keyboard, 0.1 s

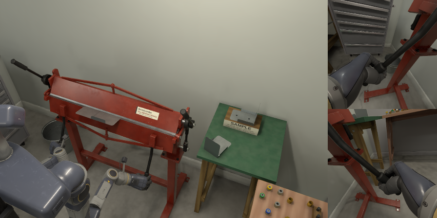R -85 1388 896, 39 69 61, 88 -7 -48, 0, tips 15 40 122, 20 54 126, 5 47 122, -12 51 121, -27 64 109. L -616 1390 1131, 18 69 70, 95 7 -31, 0, tips 16 -44 123, 20 -53 126, 5 -48 122, -13 -48 121, -28 -63 109. Base. Camera 1945, 0 69 72, 100 0 0

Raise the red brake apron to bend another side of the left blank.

R> a4 r9 s12 k1 e1 l2 L> a6 r9 s11 q1 j2
